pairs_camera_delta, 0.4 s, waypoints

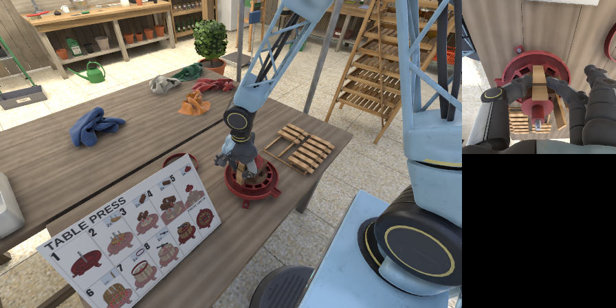R 35 62 793, 2 64 77, -72 -52 46, 22, tips 0 -24 176, 30 95 177, 0 22 178, -30 94 176. Camera 744, 2 -72 -70

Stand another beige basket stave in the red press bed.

position x=+0 y=+0 z=+0 rotation rx=-0.1 ry=-0.4 rz=+0.1 grip=+4 thumb thumb_x=+0 thumb_y=-2 thumb_z=+0 index index_x=+0 index_y=+0 index_z=+0 middle middle_x=+0 middle_y=+1 middle_z=+0 ring ring_x=+0 ring_y=+0 ring_z=+0
